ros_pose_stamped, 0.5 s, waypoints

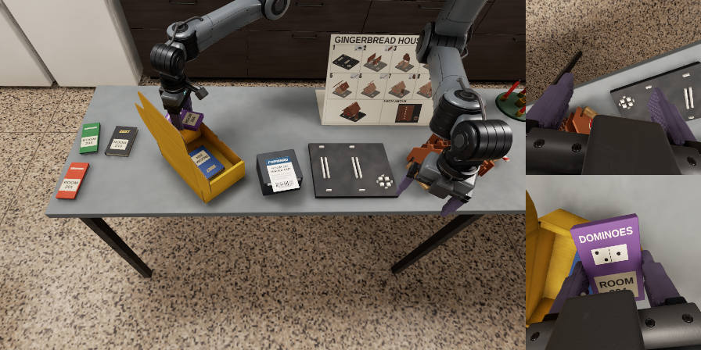R 320 -330 980, 0 0 -100, -95 -31 0, 64. L 283 367 1077, 0 0 -100, 0 -100 0, 94. Base. Camera 775 211 1678, -48 -26 -83, -52 85 3
right_pose: {position: {x: 0.3197, y: -0.3303, z: 0.9797}, orientation: {x: 0.808, y: -0.589, z: 0.000, w: 0.001}}
right_gripper: {position: 0.0642}
left_pose: {position: {x: 0.2833, y: 0.3666, z: 1.0769}, orientation: {x: -1.000, y: 0.000, z: 0.000, w: 0.000}}
left_gripper: {position: 0.0940}
base: {forward: 0.0000, left: 0.0000, turn_left: 0.000}

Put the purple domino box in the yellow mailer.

right_pose: {position: {x: 0.3614, y: -0.2271, z: 0.9734}, orientation: {x: 0.596, y: -0.803, z: -0.001, w: 0.000}}
right_gripper: {position: 0.0587}
left_pose: {position: {x: 0.2833, y: 0.3665, z: 1.0769}, orientation: {x: -1.000, y: 0.000, z: 0.000, w: 0.000}}
